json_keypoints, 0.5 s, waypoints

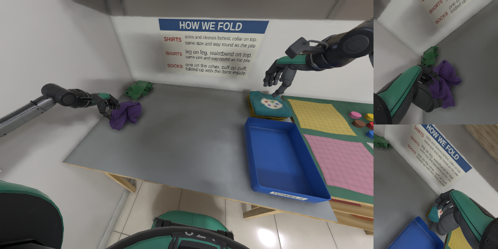R 542 -216 278, 10 1 -100, 97 22 10, 40, tips 15 19 124, 21 74 125, 4 74 125, -13 75 122, -28 76 109. L 506 436 116, 9 -1 -100, -100 -2 -9, 45, tips 11 -16 124, 27 -77 126, 3 -76 125, -13 -75 122, -27 -76 110. Base. Head 9 43. Camera 129 13 526, 64 11 -76, 15 -99 -2
{"right": {"points": [530.0, -218.1, 397.0, 512.6, -222.8, 274.6, 570.9, -209.8, 280.5], "thumb": [15.1, 19.3, 124.3], "index": [21.0, 74.2, 125.2], "middle": [4.0, 74.3, 124.9], "ring": [-12.6, 75.0, 122.0], "little": [-27.8, 76.5, 109.3]}, "left": {"points": [495.3, 436.3, 235.8, 473.4, 435.1, 113.4, 538.2, 436.1, 119.1], "thumb": [10.5, -16.5, 124.1], "index": [26.8, -76.8, 125.8], "middle": [3.2, -76.3, 125.2], "ring": [-12.7, -74.5, 121.6], "little": [-27.3, -75.7, 109.9]}, "base": [0.0, 0.0, 0.000], "head": [0.151, 0.751]}

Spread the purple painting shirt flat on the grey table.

{"right": {"points": [529.9, -218.1, 397.0, 512.5, -222.7, 274.6, 570.9, -209.8, 280.6], "thumb": [15.1, 19.1, 124.3], "middle": [4.0, 73.5, 124.8], "ring": [-12.6, 75.1, 122.0], "little": [-27.7, 75.8, 109.3]}, "left": {"points": [485.9, 456.4, 194.9, 465.5, 454.5, 72.0, 532.4, 455.7, 79.3], "thumb": [13.2, -16.1, 124.3], "index": [21.8, -78.0, 125.9], "middle": [3.0, -77.9, 125.7], "ring": [-12.7, -77.3, 121.3], "little": [-27.6, -79.6, 108.9]}, "base": [0.1, 0.0, 0.000], "head": [0.149, 0.750]}
